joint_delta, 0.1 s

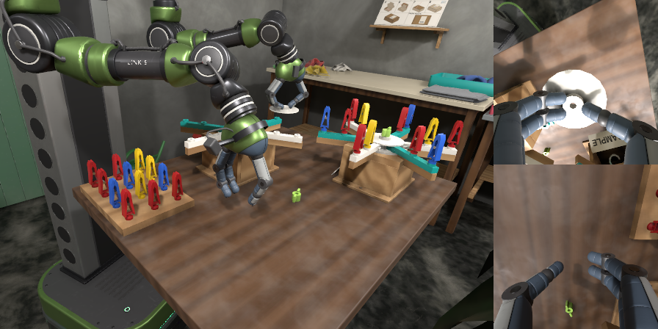R joints -14 3 90 -19 -58 -149, 542 -137 58, 0 0 -100, -98 20 0, 36, tips 0 -27 145, 12 26 147, -12 26 147. L joints 6 -7 111 -24 -75 -141, 460 299 117, -3 -2 -100, 71 70 -3, 19, tips 0 16 128, 12 -20 131, -12 -19 130. Torso joints 684. Base. Camera 770 -590 354, -40 82 -42, 89 46 5

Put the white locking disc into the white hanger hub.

R500500500500500500501t500500500i500500500m500500500 L377488541437405626485t500498499i500501499m500502499 B500500500
